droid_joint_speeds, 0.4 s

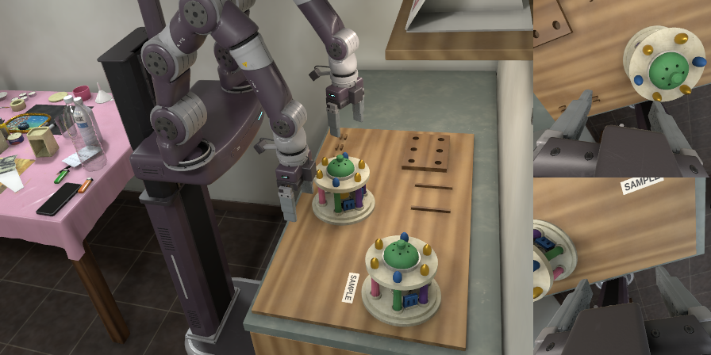R joints 7 8 29 120 1 24 -1, 342 -225 183, -1 0 -100, -12 -99 0, 94. L joints -19 10 32 100 1 38 -11, 396 72 216, 0 -1 -100, -48 -88 1, 84. Torso joints 814. Base. Camera 673 -1109 944, -34 74 -58, 94 31 -14

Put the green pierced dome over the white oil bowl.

[0.00, 0.00, 0.00, 0.00, 0.00, 0.00, 0.00, 0.00, 0.56, -0.10, 0.05, 0.13, 0.00, -0.09, 0.31, 0.00, 0.000, 0.000, 0.000, 0.000]
